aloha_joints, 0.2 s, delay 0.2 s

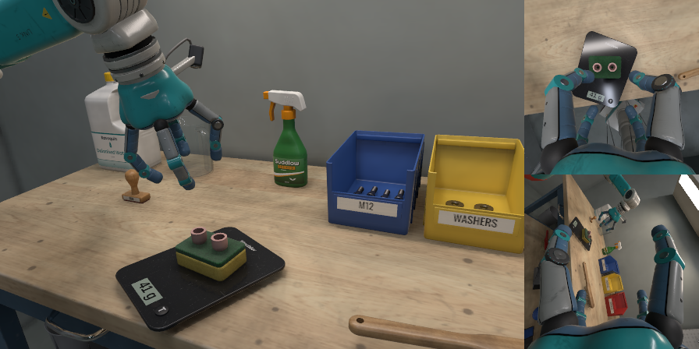R joints 34 40 -14 122 115 -58 30, 361 -77 1192, -8 99 -7, 92 10 38, 126, tips 0 -73 123, 72 0 123, 0 72 123, -72 0 123. L joints 1 93 18 136 -94 97 37, 322 442 1099, 28 18 -94, 95 -17 25, 66, tips 0 40 123, 40 0 123, 0 -39 123, -40 0 123. Torso joints 497. Camera 273 -27 1253, 29 89 -36, 94 -33 -6
[0.014, 1.628, 0.318, 2.372, -1.638, 1.688, 0.646, 0.52, 0.000, 0.040, 0.123, 0.040, 0.000, 0.123, 0.000, -0.039, 0.123, -0.040, 0.000, 0.123, 0.590, 0.693, -0.249, 2.127, 2.006, -1.012, 0.532, 1.00, 0.000, -0.073, 0.123, 0.072, 0.000, 0.123, 0.000, 0.072, 0.123, -0.072, 0.000, 0.123, 0.497]

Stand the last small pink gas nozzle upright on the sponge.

done
